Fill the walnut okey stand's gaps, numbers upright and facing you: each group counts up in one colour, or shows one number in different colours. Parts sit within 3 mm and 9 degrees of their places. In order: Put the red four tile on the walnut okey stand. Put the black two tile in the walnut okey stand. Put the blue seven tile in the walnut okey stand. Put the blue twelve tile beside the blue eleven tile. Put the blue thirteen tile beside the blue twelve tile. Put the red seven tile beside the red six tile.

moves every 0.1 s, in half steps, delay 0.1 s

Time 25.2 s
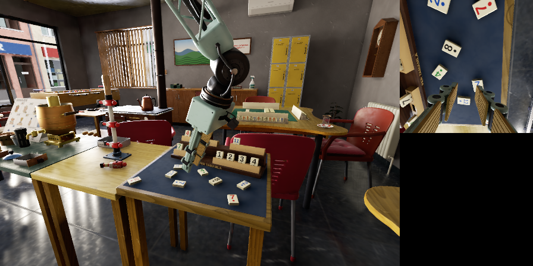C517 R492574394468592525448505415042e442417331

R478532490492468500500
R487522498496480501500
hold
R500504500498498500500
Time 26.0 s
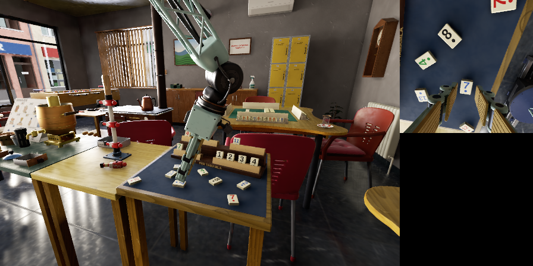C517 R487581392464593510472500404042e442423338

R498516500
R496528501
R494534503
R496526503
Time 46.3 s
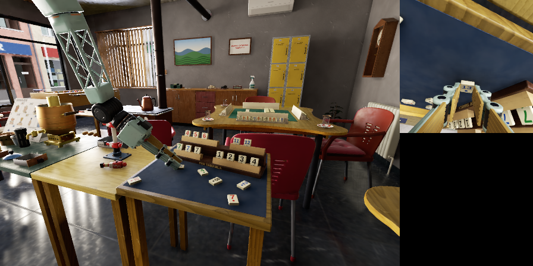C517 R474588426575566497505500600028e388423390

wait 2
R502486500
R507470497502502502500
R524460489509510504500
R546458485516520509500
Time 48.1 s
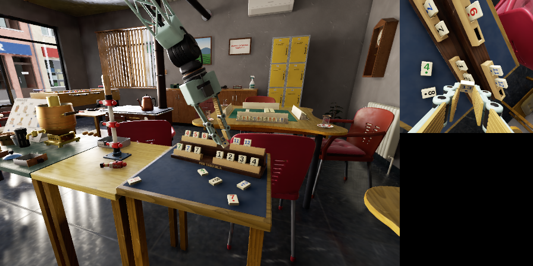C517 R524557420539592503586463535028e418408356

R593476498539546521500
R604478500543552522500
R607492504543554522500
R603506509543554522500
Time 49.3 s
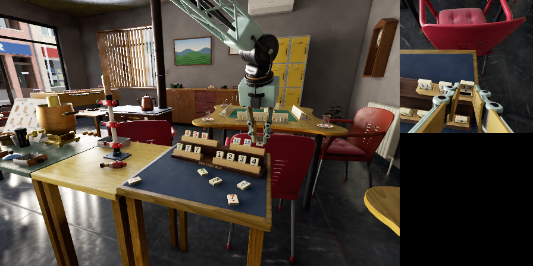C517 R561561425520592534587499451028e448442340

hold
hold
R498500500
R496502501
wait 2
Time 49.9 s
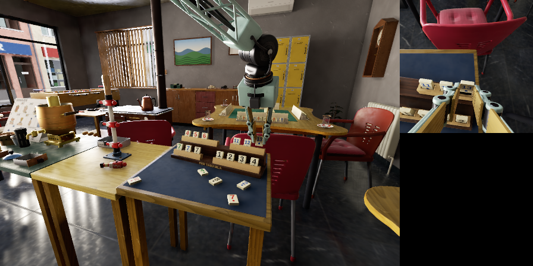C517 R560561425520592534587499451028e448442341

hold
R500506498
R499510496
R499514494
R497516494
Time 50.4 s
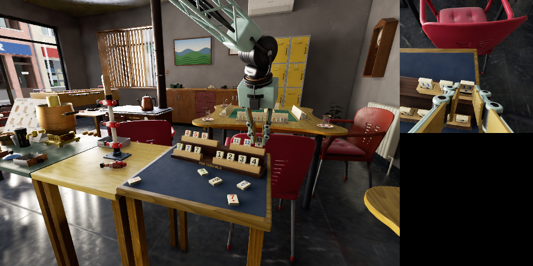C517 R560562425520592534587499451028e448442341

R497518496
R497516496
R500508498
hold
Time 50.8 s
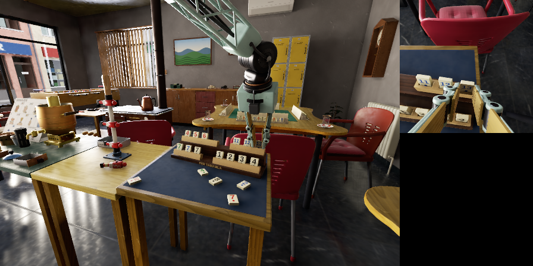C517 R560565424520592534587499451028e449443340

hold
hold
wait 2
R500498500
hold
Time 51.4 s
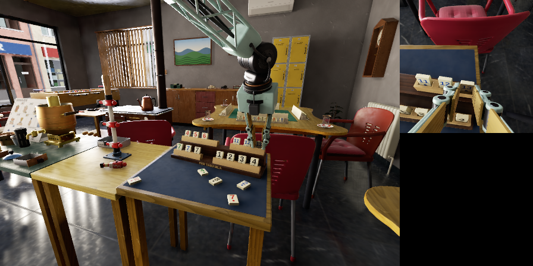C517 R560566424520592534587499451028e449443340

hold
hold
R500500500500500500510
R500500500500500500506
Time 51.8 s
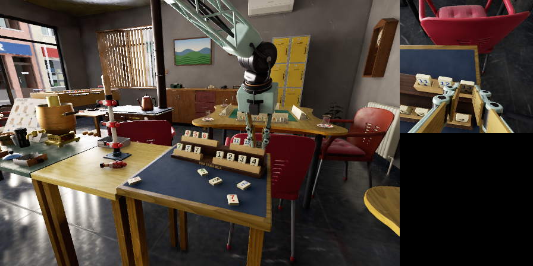C517 R560566424520592534587499451028e449443340

hold
hold
R500496500
R500476500
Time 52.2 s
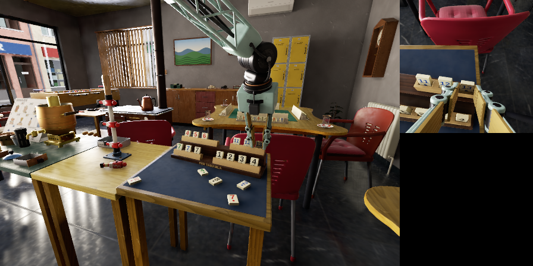C517 R560566424520592534587499451035e449443340

R497456494
R486450478492496502500
R470462459485490505500
R453484438475484507500
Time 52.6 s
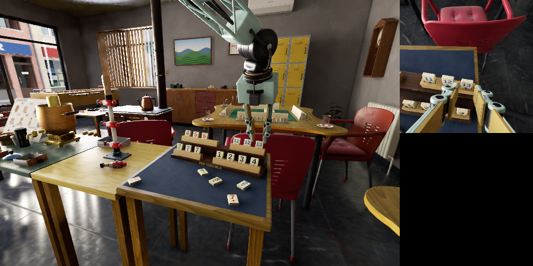C517 R558557421519593531588498453035e447437339

R442504420465480511507
R432522411458476514500
R429534408454474515500
R431540405452474515500
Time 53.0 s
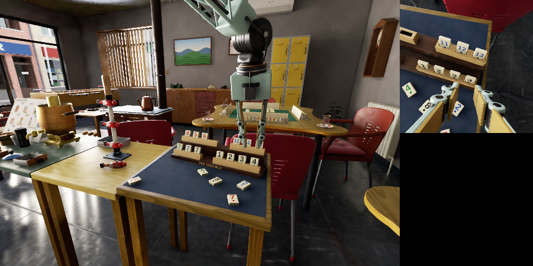C517 R545559404510599511595494469041e444429339

R433546407452476515500
R437556414452476515500
R440558422454476515500
R453558438461480511500
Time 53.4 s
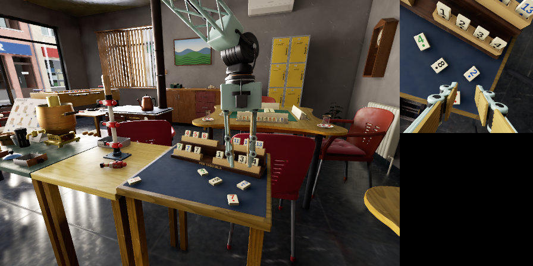C517 R532569385502598482599496488042e442430343

R464556450467486510500
R478544470477490507500
R489532486486494503500
R495516493492498502500
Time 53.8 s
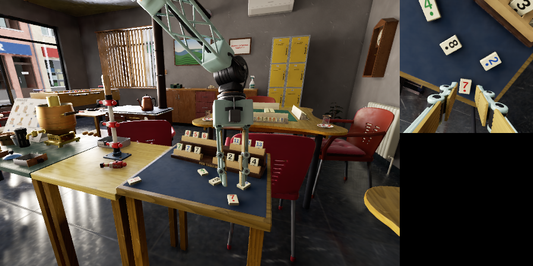C517 R526579376500594465600499499042e442439348

hold
hold
hold
R500516498
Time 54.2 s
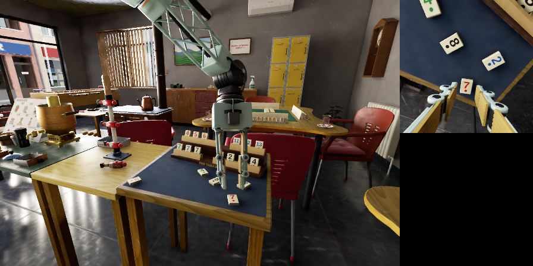C517 R525580376500593462600500499042e442441350

R499530494
R501534494
R501526496
R502516498
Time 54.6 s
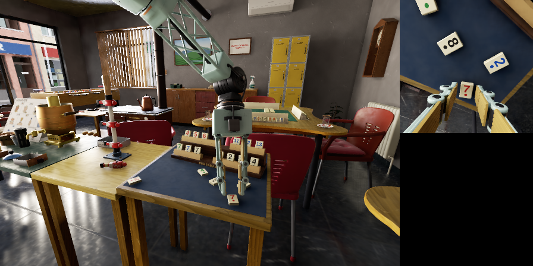C517 R525586375500593462600500499042e443445350

R500510500
R500504500
R500502500500500500482
hold
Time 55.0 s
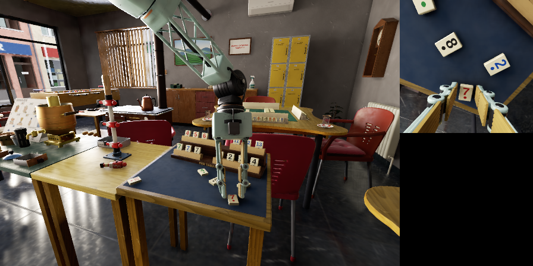C517 R525588375500593462600500499042e443446350

hold
hold
hold
hold
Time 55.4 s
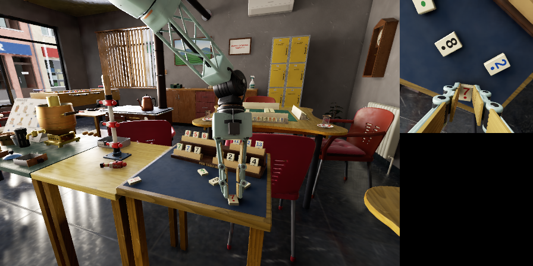C517 R525588375500593462600500499028e443446350

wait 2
R500486500
R498470502502500500500
R498456511510502500500
R498452523520504500500
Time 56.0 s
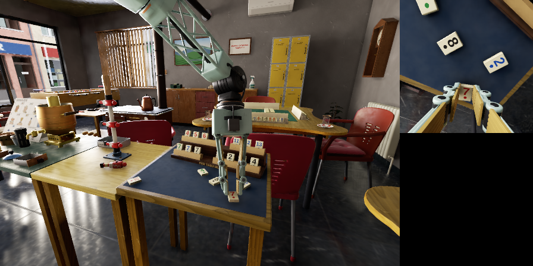C517 R525584375500593463600499499028e443444350

R497454539533506500500
R496454556542508498500
R494456566550508496500
R494456573554508496500
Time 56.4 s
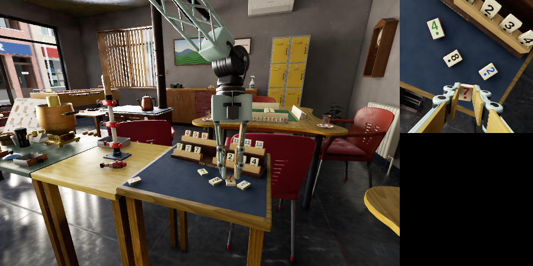C517 R524574385501599486600499494028e441429344

R494460574556510493500
R494464576554510494500
R494470573548510493500
R495476568544512494500
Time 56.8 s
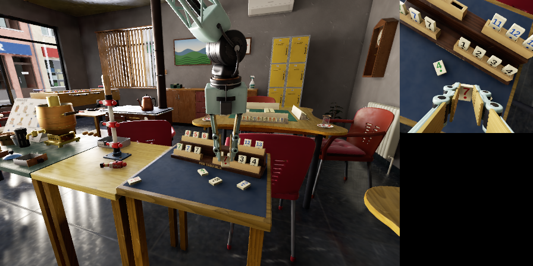C517 R523567399505598517599497488028e437413336

R494478564539512492500
R495480560533510492500
R493484560529510492500
R493486558525512493500
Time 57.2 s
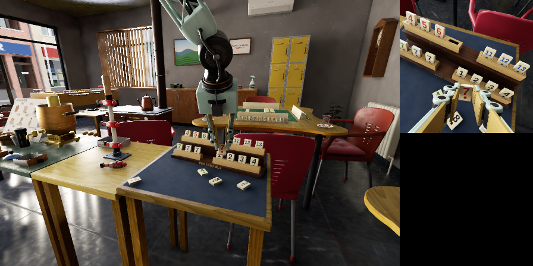C517 R521562412513590541598496479028e435407333

R495486556523512493500
R495486556521512494500
R493490558519512494500
R493490560519512494500
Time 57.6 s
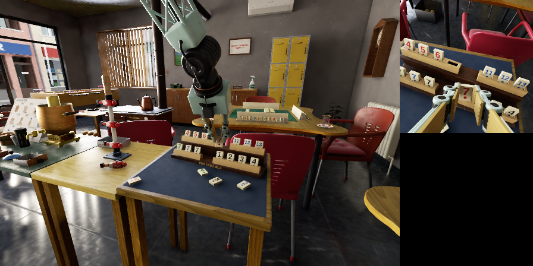C517 R519559424521582554595496470028e432405336

R493492558517512495500
R495492560517512495500
R493494560517512495500
R491498561517512495500
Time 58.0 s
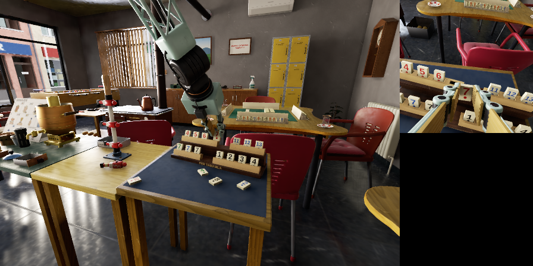C517 R518557439529573561591497460028e429406341

R491504559515510495500
R491512551513510495500
R494516532509508496500
R494514513
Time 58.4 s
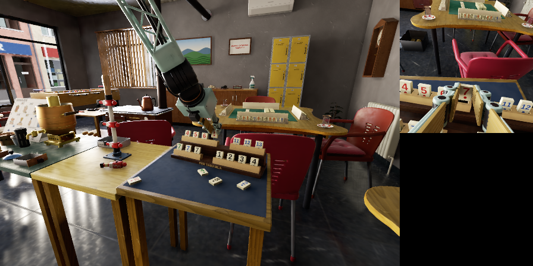C517 R515559450536566566588499452028e427410348

R498508502504502499500
hold
hold
hold
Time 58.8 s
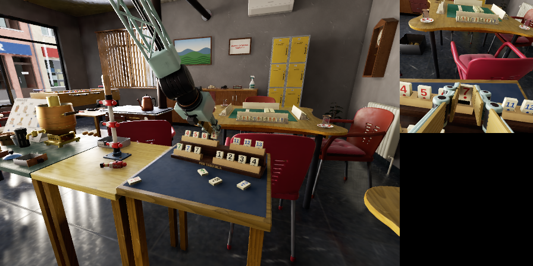C517 R515560451538564567587499451028e427412350

R498508498
R498514498
R497516496
R497516496
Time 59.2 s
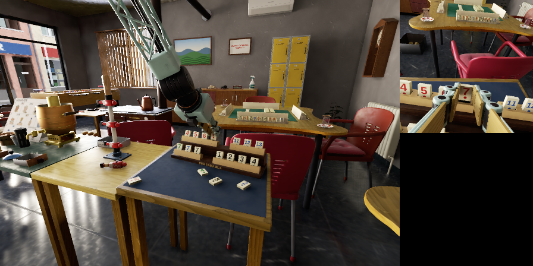C517 R515562450538564567587499451028e427413350

R497516494
R497518496
hold
hold
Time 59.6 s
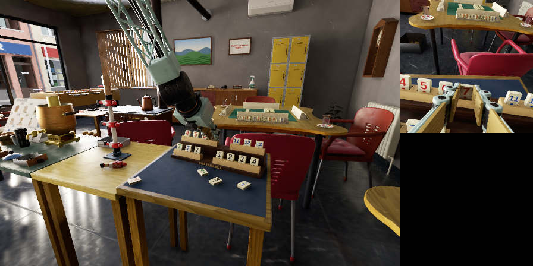C517 R514566449538564567587499451028e428415351

hold
R500500500
R500500500500500500510
R500500500500500500506
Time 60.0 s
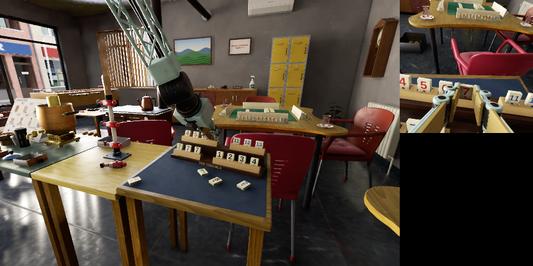C517 R514566449538564567587499451028e428415351

hold
hold
hold
hold
R500496498
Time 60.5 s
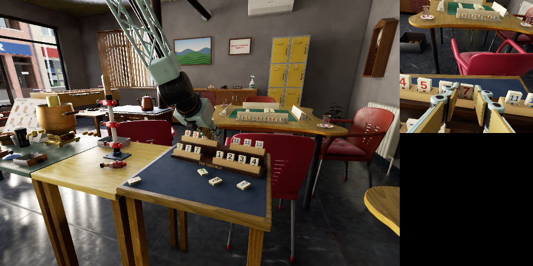C517 R514566449538564567587499451034e428415351

R497478494
R491456487
R486444478
R482442471500500500540
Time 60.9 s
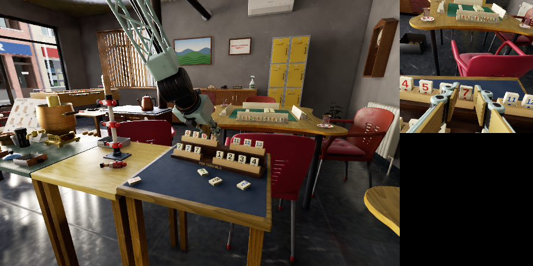C517 R513561448538564567587499451034e427411349

R479436463500500500540
R476428458500500500540
R476434462498498502538
R481450473498498502500
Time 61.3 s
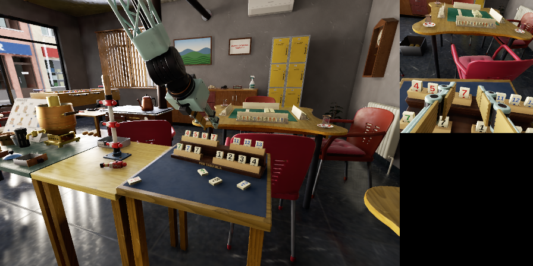C517 R509547440539563567587499451056e421397342

R489474486
hold
hold
hold
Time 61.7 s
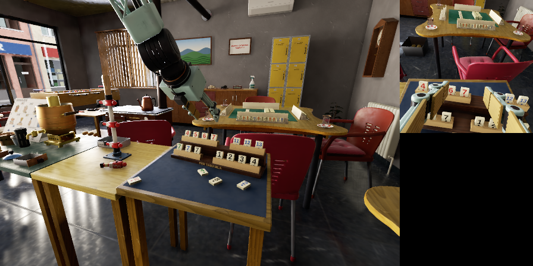C517 R507540436538564567587499451080e418391339

hold
hold
hold
hold
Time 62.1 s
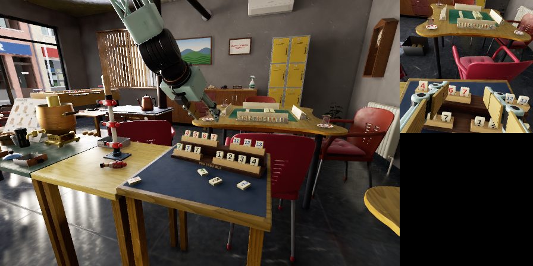C517 R507540436538564567587499451080e418391339

hold
hold
hold
hold
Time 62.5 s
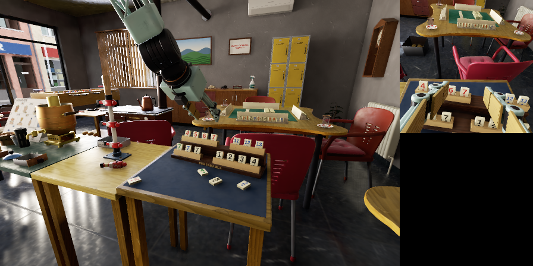C517 R507540436538564567587499451080e418391339

done
